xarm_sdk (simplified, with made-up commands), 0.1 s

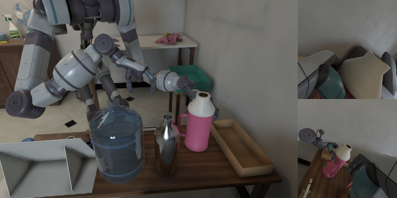R 554 22 330, 16 7 -98, 76 63 17, 88, tips 21 4 154, 29 112 155, 5 112 155. L 748 248 188, 53 -78 -34, -83 -56 -1, 112, tips 21 11 152, 29 -122 156, 5 -120 155. Camera 1177 -389 696, -70 51 -50, 60 80 -2
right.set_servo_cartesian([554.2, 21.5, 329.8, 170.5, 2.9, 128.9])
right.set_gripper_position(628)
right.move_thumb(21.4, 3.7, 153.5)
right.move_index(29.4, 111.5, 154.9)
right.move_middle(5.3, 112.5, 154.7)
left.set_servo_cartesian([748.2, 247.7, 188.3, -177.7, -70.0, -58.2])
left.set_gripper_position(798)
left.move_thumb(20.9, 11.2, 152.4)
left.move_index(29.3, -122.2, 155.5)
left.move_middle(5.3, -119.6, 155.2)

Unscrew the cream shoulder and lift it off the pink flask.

right.set_servo_cartesian([592.4, 62.7, 350.1, 171.2, 3.3, 112.0])
right.move_thumb(21.3, 3.3, 153.5)
right.move_index(29.4, 111.7, 154.8)
right.move_middle(5.3, 112.6, 154.7)
left.set_servo_cartesian([748.2, 247.7, 188.2, -178.3, -70.2, -57.8])
left.set_gripper_position(694)
left.move_thumb(22.3, -22.9, 156.5)
left.move_index(28.8, -103.0, 158.6)
left.move_middle(5.3, -104.7, 155.5)
